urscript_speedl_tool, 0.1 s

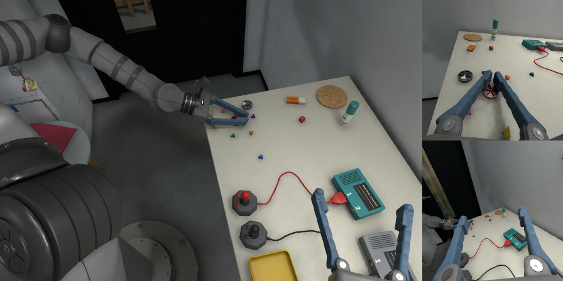R 227 473 168, 22 7 97, 98 1 -22, 124. L 63 706 539, 94 34 -9, -10 1 -100, 4. Camera 727, -5 84 54, 100 5 0

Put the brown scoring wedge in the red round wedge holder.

speedl(in_tool([0.000, 0.000, 0.000, 0.00, 0.00, 0.00]), a=5) # right
rq_move(0) # right
speedl(in_tool([0.000, 0.000, 0.000, 0.00, 0.00, 0.00]), a=5) # left
rq_move(226) # left
